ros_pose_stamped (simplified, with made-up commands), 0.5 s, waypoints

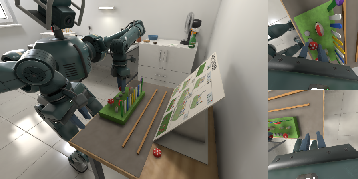R 401 -262 129, 10 25 -96, 15 -96 -24, 24. L 369 25 88, 0 0 -100, 84 -54 0, 31. Base. Camera 671 -448 432, -37 76 -54, 90 44 0
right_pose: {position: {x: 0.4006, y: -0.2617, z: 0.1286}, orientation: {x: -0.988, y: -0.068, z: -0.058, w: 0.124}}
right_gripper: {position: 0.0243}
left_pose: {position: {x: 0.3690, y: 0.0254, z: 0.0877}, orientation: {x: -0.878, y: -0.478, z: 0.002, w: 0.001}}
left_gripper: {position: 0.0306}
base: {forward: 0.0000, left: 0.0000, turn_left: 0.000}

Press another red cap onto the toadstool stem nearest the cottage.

right_pose: {position: {x: 0.3998, y: -0.2616, z: 0.1284}, orientation: {x: -0.988, y: -0.069, z: -0.058, w: 0.123}}
left_pose: {position: {x: 0.4096, y: -0.0390, z: 0.0853}, orientation: {x: -0.920, y: -0.391, z: -0.001, w: -0.002}}
left_gripper: {position: 0.0000}
base: {forward: 0.0000, left: -0.0003, turn_left: 0.000}
